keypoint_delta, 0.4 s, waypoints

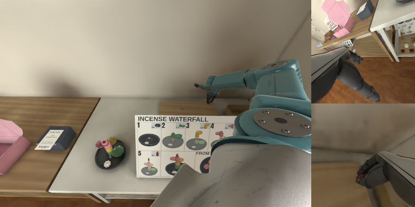R 371 533 616, 1 100 0, 76 -1 65, 6, tips 16 37 124, 23 57 125, 7 58 125. L -366 555 -160, 4 100 -4, 71 -6 -70, 96, tips 15 12 123, 21 -106 124, 4 -106 125. Base. Head -45 42. Camera 620, 0 67 75, 100 0 0

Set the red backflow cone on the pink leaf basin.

R357485451503500505494500497t501508498i499495498m499494497 L500500500 B500500500 E501500
